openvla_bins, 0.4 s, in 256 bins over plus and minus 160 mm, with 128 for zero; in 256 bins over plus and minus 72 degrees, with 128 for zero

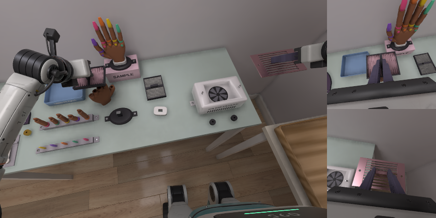R 452 -193 598, -10 -17 98, 98 -18 6, 43. L -290 -133 591, -7 -17 98, 99 -16 4, 9. Camera 642, -2 -42 -91

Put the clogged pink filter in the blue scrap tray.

128 128 128 128 128 128 66 55 120 133 128 128 128 0
